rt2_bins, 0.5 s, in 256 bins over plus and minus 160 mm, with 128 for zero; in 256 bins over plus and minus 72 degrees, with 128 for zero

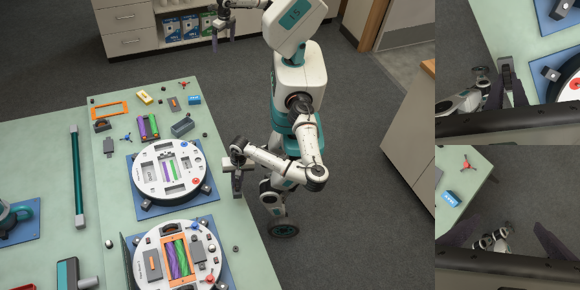R 380 -400 249, 0 0 -100, -64 -77 0, 128. L 302 422 115, 0 0 -100, 99 13 0, 17. Base. Camera 342 1313 1440, 3 -64 -77, -100 -4 -1

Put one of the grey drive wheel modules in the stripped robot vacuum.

0 128 128 128 128 128 128 0 213 135 159 128 128 72 255 128 128 128
